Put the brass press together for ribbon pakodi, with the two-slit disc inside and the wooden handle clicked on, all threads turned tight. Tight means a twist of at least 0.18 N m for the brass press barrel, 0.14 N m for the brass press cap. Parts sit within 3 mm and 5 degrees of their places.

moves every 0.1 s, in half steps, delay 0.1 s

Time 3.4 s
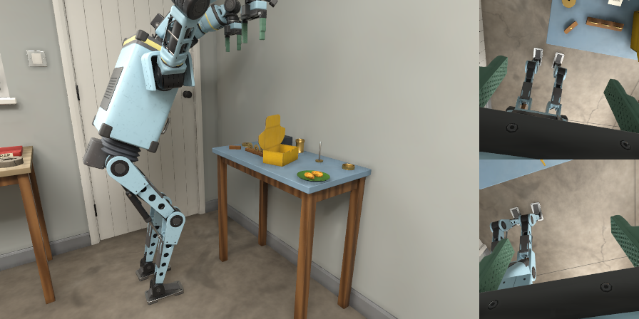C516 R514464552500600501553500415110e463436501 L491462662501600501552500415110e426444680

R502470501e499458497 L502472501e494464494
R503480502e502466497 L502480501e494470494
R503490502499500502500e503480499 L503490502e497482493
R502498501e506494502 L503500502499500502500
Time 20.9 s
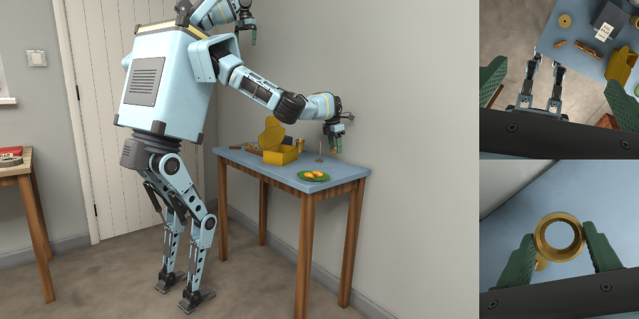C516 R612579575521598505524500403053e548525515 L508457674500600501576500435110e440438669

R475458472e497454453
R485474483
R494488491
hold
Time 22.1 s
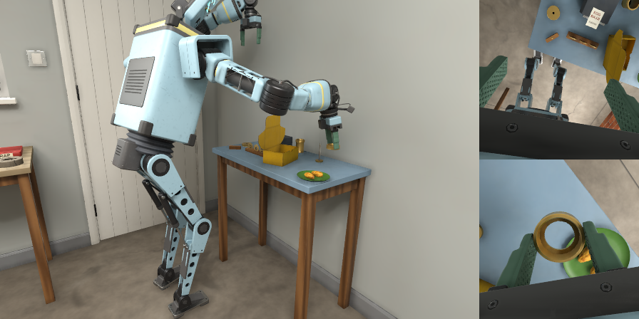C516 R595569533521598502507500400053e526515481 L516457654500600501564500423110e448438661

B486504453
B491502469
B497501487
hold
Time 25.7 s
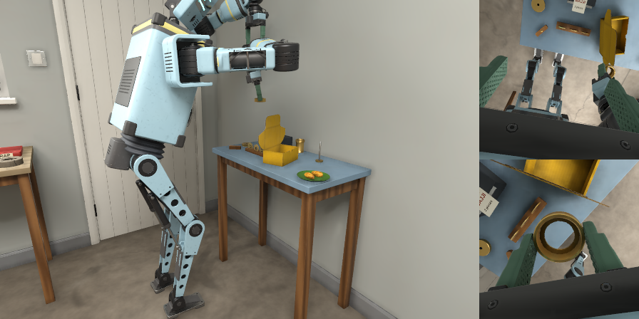C516 R521528597521598499497499400053e543483528 L520457643500600501556500417110e453438656

R431568584e487534608
R434574579e480540601
R440584571e474548591
R444594564e469556580
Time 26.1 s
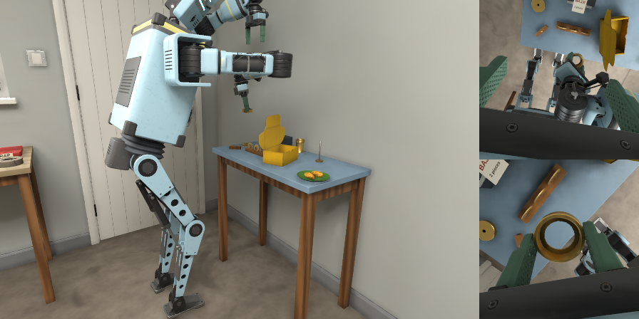C516 R507544614521598499497499400053e540491551 L520457643500600500556500417110e453438656

R452602555e466560566
R461610546e466564552
R471616534500500500500e469568537
R480622523e467576521
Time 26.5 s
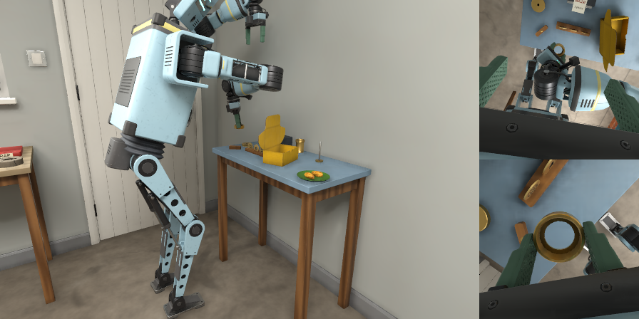C516 R499565624521598499497499400053e535501562 L520457643500600501556500417110e453438656

R490626512e470580506
R495622504e472570499
R496588499
R500546500
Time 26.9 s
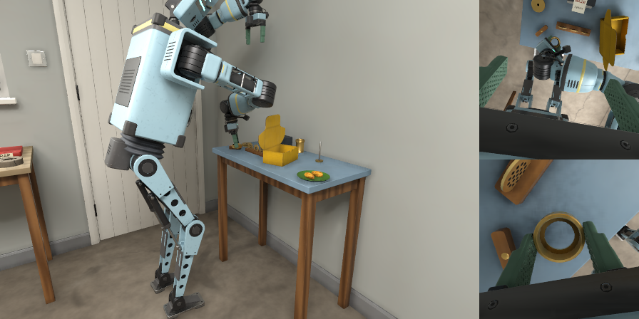C516 R497592627521598499497500400053e527519565 L520457643500600501556500417110e453438656

R500522500
R498512499500500500513
hold
hold
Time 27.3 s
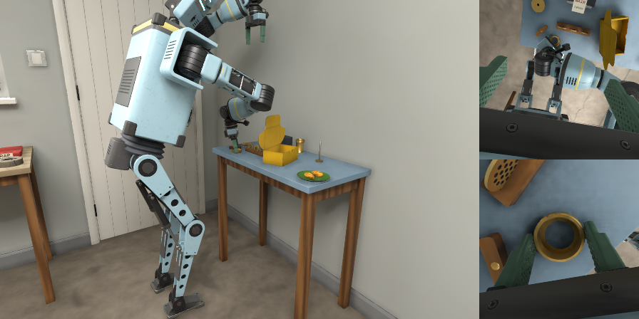C516 R497595627521598499497500400066e526521565 L520457643500600501556500417110e453438656

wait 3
R500494500
R499484502500498500500
R498460503502492501500
R501434503503484499500e521460497
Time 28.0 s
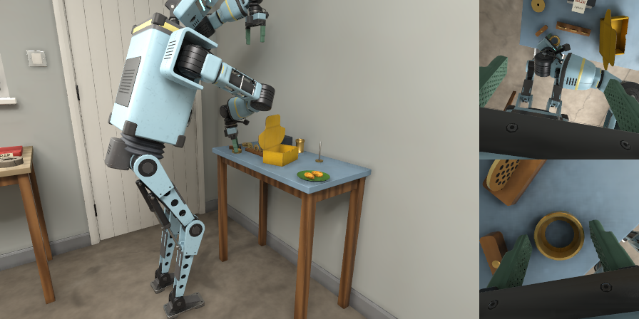C516 R496592627521598500499500400066e527519564 L520457643500600500556500417110e453438656

R522412503503474499500e534440489
R543402504503464499500e541430474
R565404506504460498500e541430460
R582414506504458498500e537434450
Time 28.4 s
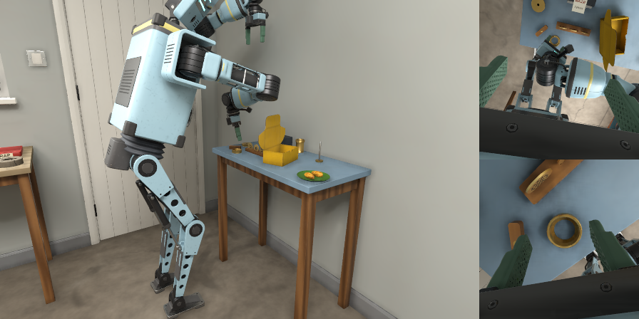C516 R503573627521597507521502402066e535504559 L520457643500600500556500417110e453438656

R594426506505458496500e533440442
R598434507505460496500 L500504500
R605440507504460493500 L501514498498508499500
R609448504504460493500 L503530495497518498500
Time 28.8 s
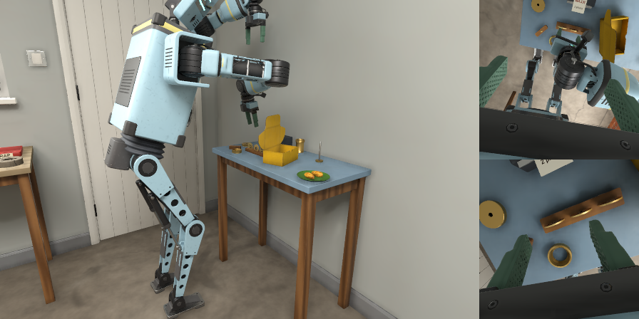C516 R524556628520596517550504414066e541493546 L520458643500600500555500417110e453438657

R611456505505460492500 L506558487494532494500
R614462505504460491500e509476461 L506584480491544492496
R615472503505460489500e506484468 L507604478489554488500
R617482504505462489497e504494479 L508612477490560486481
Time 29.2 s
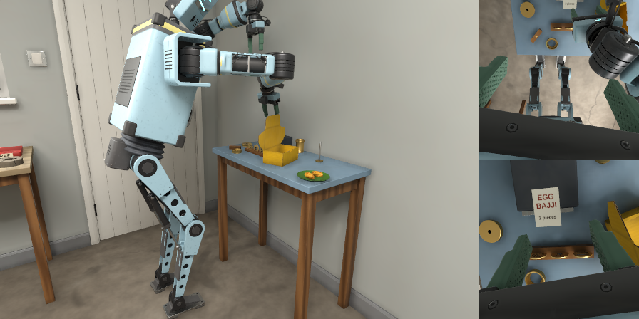C516 R548547629520594526574503433066e543489537 L521472639505600495530493405106e451447671

R618504503503472492500 L507616474491562485500e498566558
R612524501502484494500e499508502 L509616472490562482483e497570548
R593556501e493532522 L509616475491562480500e500576540
R571584501e489552528 L509616475494562480483e500580533
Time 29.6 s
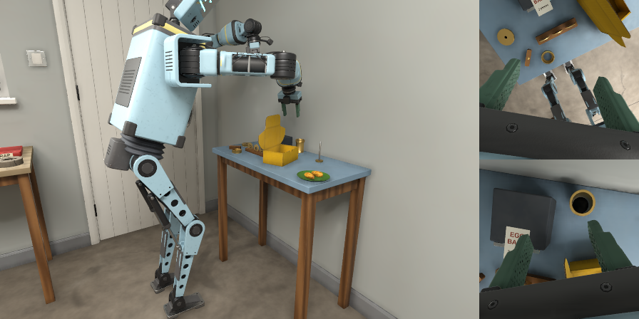C516 R574549629519593532585501448063e543492538 L523498634512598483481486403075e451463682

R540600500e488554526 L507616474495560478500e500580526
R516598498e490550520 L507620474496560476483e499584523
R503568499 L507612474499560473500e496580517
R498544499 L506614476499556473483e495580511
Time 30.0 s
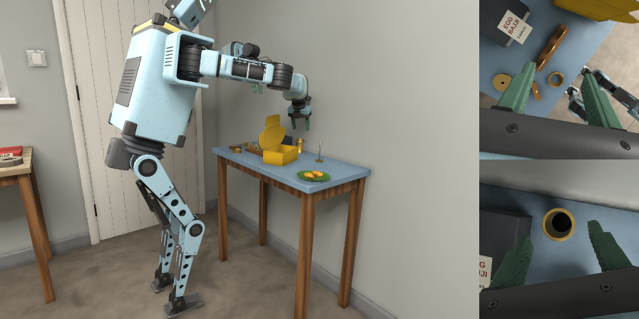C516 R582569630519593532585501448063e540502543 L525524628519594473437490423044e451481687

R500520500 L506616476499542480500e499574502
L507618478500526488494e504570491
L508616477500512493500e506566483
R497500501 L505614477e509562479
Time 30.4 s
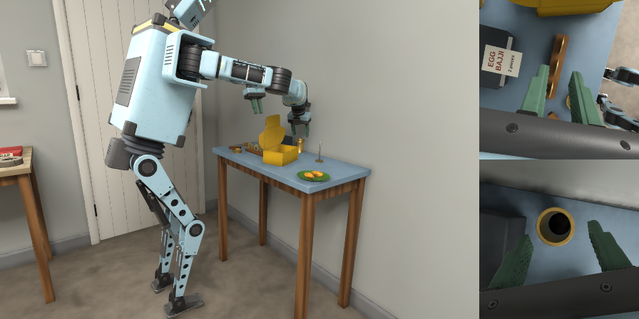C516 R582573630519593532585500448063e540503543 L526550622522591466417499444024e452497685

L503608481e509558475
L504594483e507550474
L505564489
L501542491
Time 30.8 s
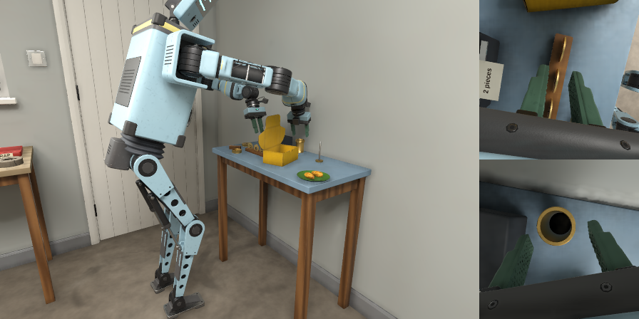C516 R582573630520593532585500448063e540503543 L527572618523591466417500444024e453508680

L501518496
hold
hold
L501506498
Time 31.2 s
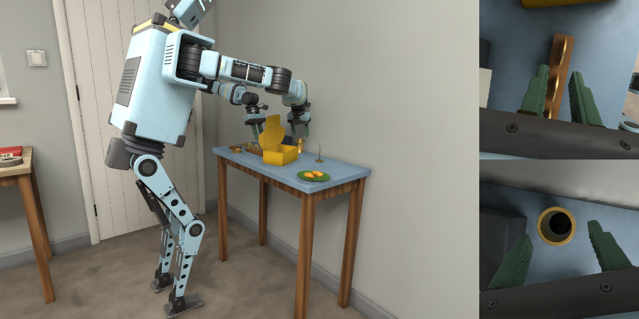C516 R581573630519593532585500448063e540503543 L528576617523591466417500444024e453509679

L504514493502500501500
L507526485
L509534479
L510538478
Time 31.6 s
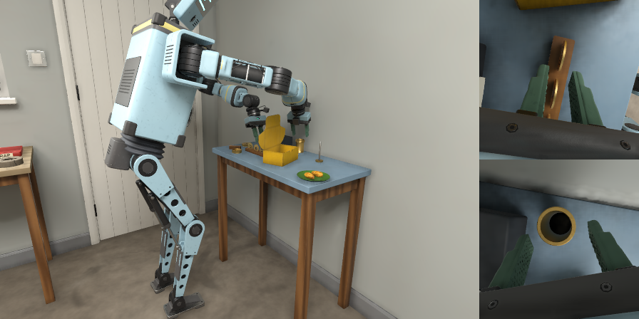C516 R581573630519593532585500448063e540503543 L529581614522592466417500444024e455513675

L510536480
L508526488
L503514495
L501506498
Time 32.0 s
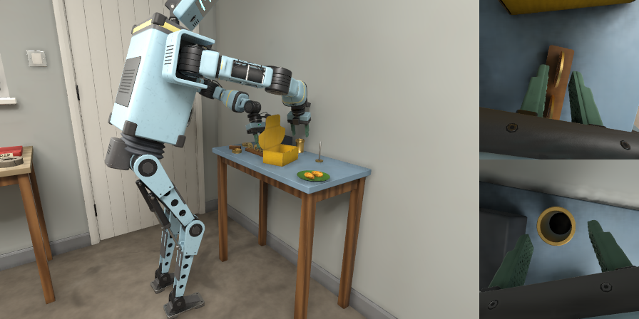C516 R581573630519593532585500448063e540503543 L530587611522591466417500444024e456516671

hold
hold
L500500500500500500476
hold
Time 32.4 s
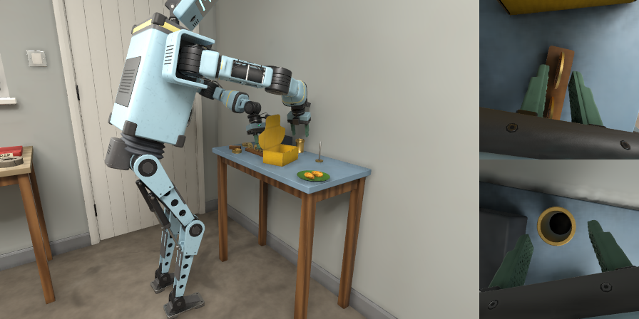C516 R581573630519593532585500448063e540503543 L530588611523591466417500444020e456516671

hold
hold
hold
hold
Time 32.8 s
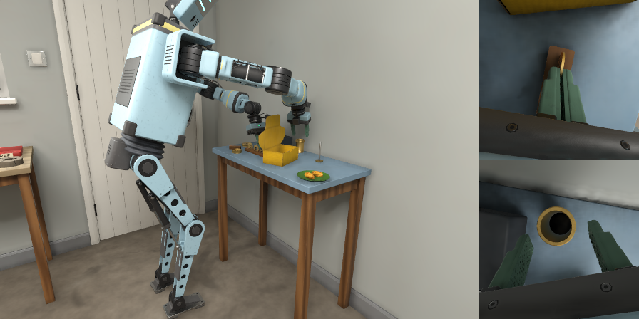C516 R581573630519593532585500448063e540503543 L530588611523591466417500444001e456516671

L500494500
L500486500499500502500
L497466501492496509500
L485452505484492521500e499480516
L449458519472486539500e484490532
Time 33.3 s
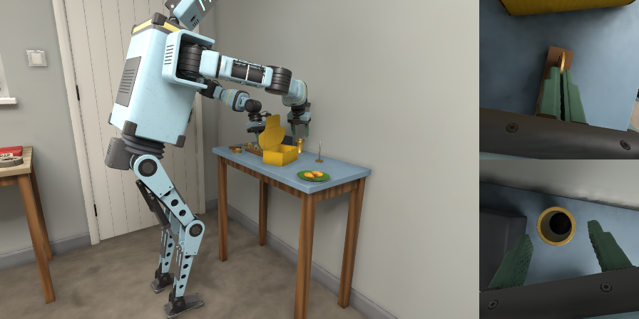C516 R581573630519593532585500448063e540503543 L530584611520591464418496443001e456515672

L416474534464482555500
L399494542462480566500
L398510543465482568500
L410520539473486564500
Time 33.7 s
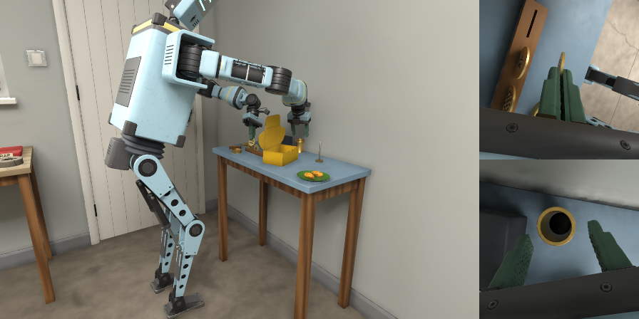C516 R581573630519593532585500448063e540504543 L512578619487581442440447440001e448519681

L424524532480490556500
L449524519487494542500
L475520510493498526500e507512485
L492512502497500512500e509502489
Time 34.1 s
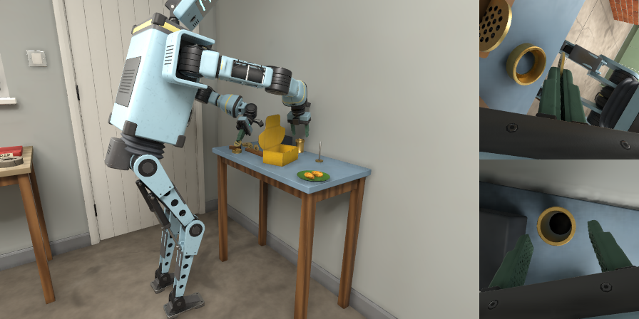C516 R581573630519593532585500448063e540504543 L499582626466565432467424444001e446524680

Le503500495
hold
R500502500
hold
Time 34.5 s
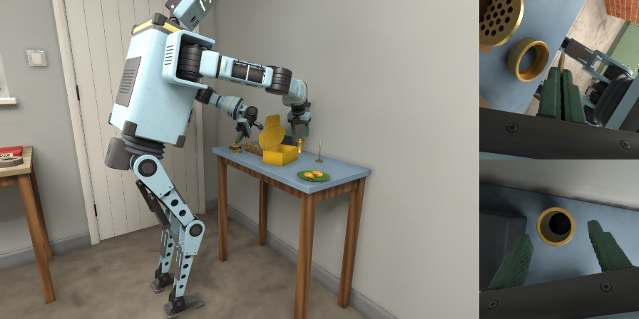C516 R581573630519593532585500448063e540504543 L498584626463562431471421445001e447524678

hold
L499504502
L499508504
L501516510
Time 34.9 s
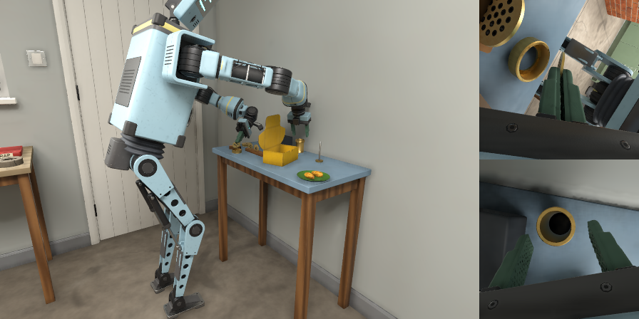C516 R582573630519593532585500448063e540504543 L498584626463562431471422445001e447524678

L501522510497500501500
L501522506
L502520501
L500514500
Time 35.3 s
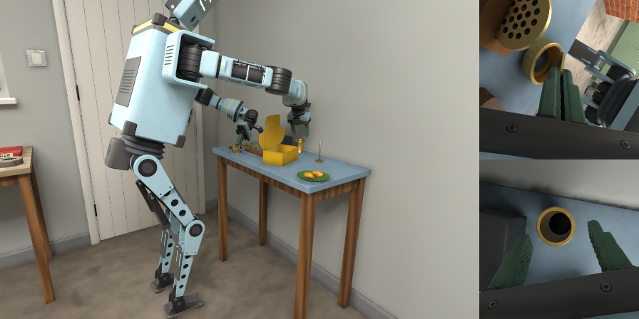C516 R582573630519593532585500448063e540504543 L498589628463561430471421446001e448527675

L498508499500500500510
L500504500501500498508
hold
hold
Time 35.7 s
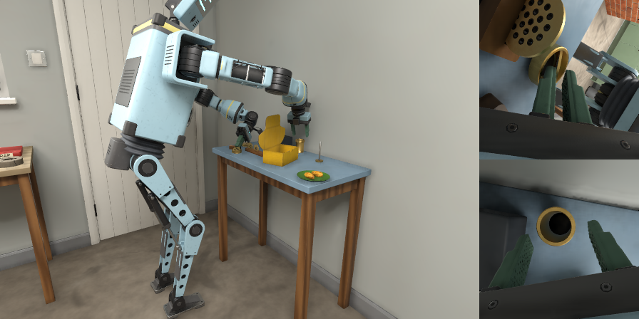C516 R582573630519593532585500448063e540504543 L498591628463561430471421446009e447527675

hold
L501496503
L504494505
L505490510
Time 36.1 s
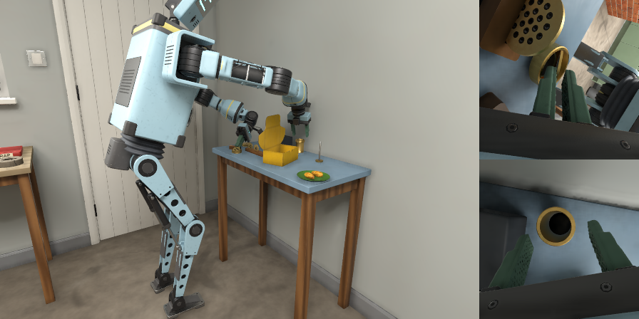C516 R582573630519593532585500448063e540504543 L498590628463562430471421446009e448527675

L507488514
L508486517
L507486514
L507490512
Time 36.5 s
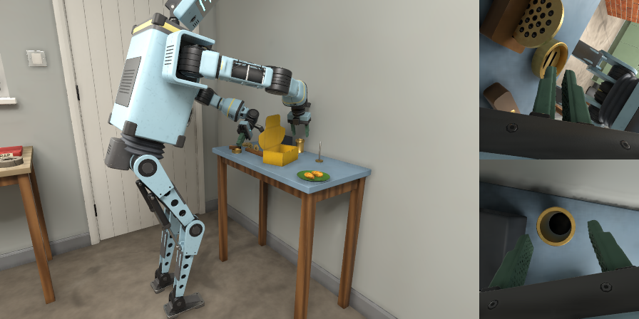C516 R582573630519593532585500448063e540504543 L500587631463562430471421446009e448525675

L505494508
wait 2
L500500500
hold
L502498501
L502494508
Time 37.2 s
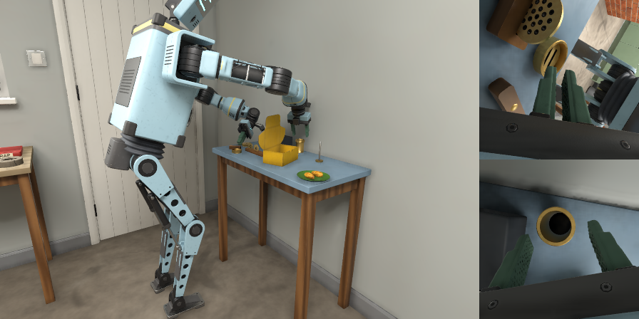C516 R582573630519593532585500448063e540504543 L500586633463561430471421446009e449524675

L499490521
L481486547
L458484573e458484557
L438486588e443482570
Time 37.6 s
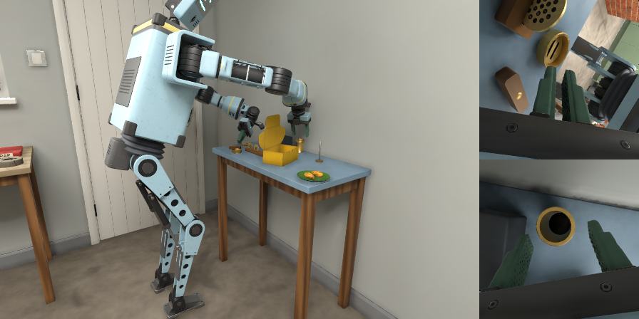C516 R582573630519593532585500448063e540504543 L498584640463562430471421446009e444522682

L430490593499500502500e433486566
L430494586e434490557
L438492574e442488546
L455494554
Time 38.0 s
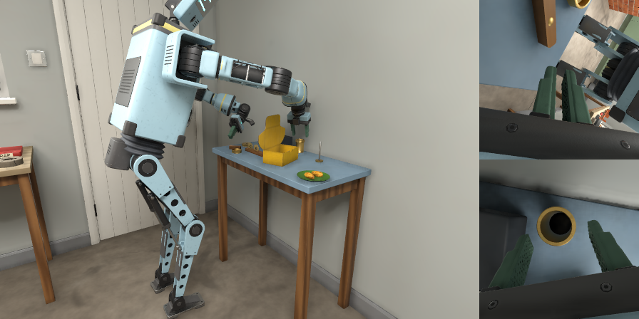C516 R581573630519593532585500448063e540504543 L483581660463561430471421446009e430519696

L471498534
L487502513
L498500503
hold
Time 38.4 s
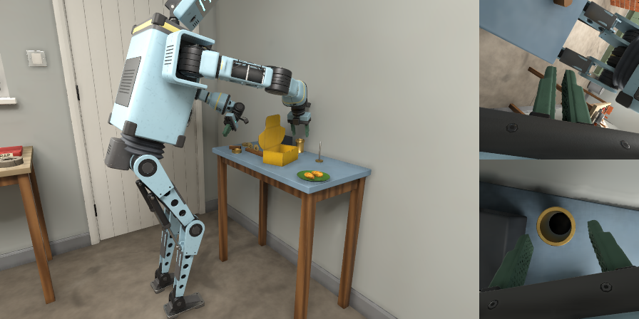C516 R582573630519593532585500448063e540504543 L478581666463561430471421446009e427519698

hold
R499504502
R499510504
R499522509498500499500
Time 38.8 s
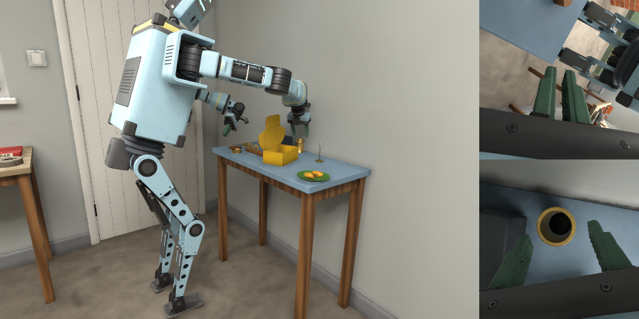C516 R581574630519593532585500447063e540504544 L478581666463561430471421446009e427519698

R498530513
R501532513
R503528509
R504520505
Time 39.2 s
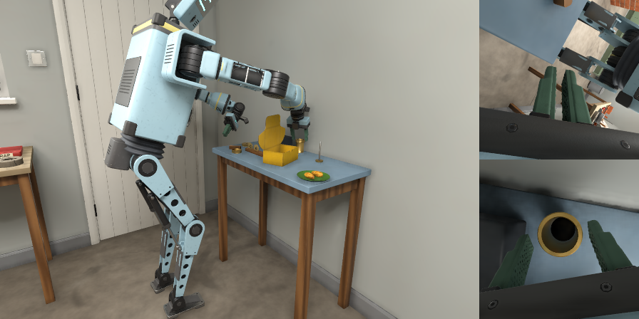C516 R582581633520593531585500447063e538508549 L478581666463561430471421446009e427519698

R502510504
R502504501
hold
hold
R500502500500500500460
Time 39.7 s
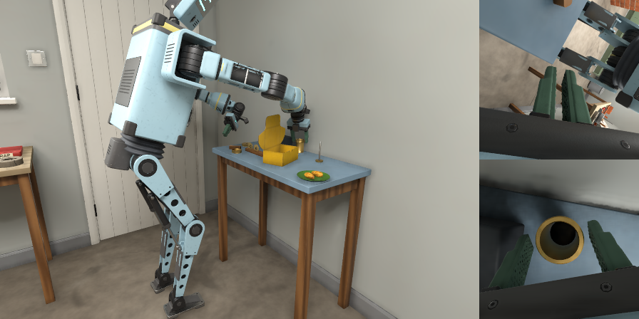C516 R582582633520593532585500448063e537509550 L478581666463561430471421446009e427519698

R500500500500500500460
R500500500500500500460
R500500500500500500490
R500500500500500500490
R500500500500500500490
hold
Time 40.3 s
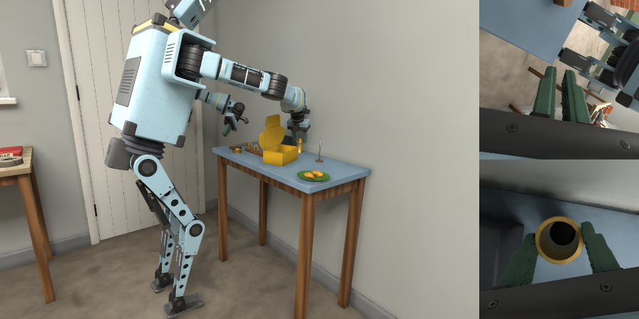C516 R582582633520593532585500448049e537509550 L478581666463561430471421446009e427519698

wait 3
R500492500
R500478500500494500500
R493448503500472500500
R482420502500448500500
R460404503502434501500e518456469
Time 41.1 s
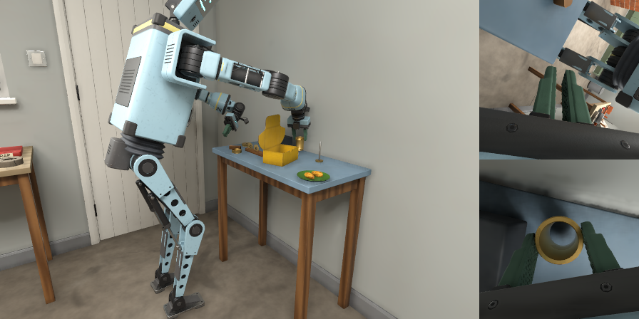C516 R581574633515593534592499461049e539505546 L478581666463561430471421446009e427519698

R432408501501428503500e516458468
R409422501500424500500e512468470
R392442497500422500500e508480477
R385456497501422503500e504486486
